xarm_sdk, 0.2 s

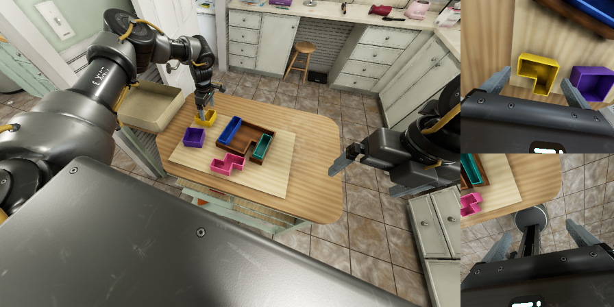R 342 -181 327, 0 0 -100, 0 -100 0, 110. L 634 370 82, 0 0 -100, -100 -6 0, 102. Base. Head 23 57. Camera 114 27 632, 50 21 -84, 39 -92 0
right.set_servo_cartesian([342.1, -181.1, 326.8, -179.9, -0.1, 0.0])
right.set_gripper_position(850)
left.set_servo_cartesian([633.8, 369.6, 82.1, 179.9, -0.1, -86.6])
left.set_gripper_position(787)
base.move(0.0, 0.0, 0.0)
head.move(22.7, 57.2)

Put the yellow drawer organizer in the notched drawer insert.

right.set_servo_cartesian([342.3, -180.8, 326.7, -179.9, -0.1, 0.0])
left.set_servo_cartesian([633.0, 369.2, 69.8, 180.4, 0.1, -87.1])
base.move(-0.2, 0.0, 0.0)
head.move(22.6, 57.2)
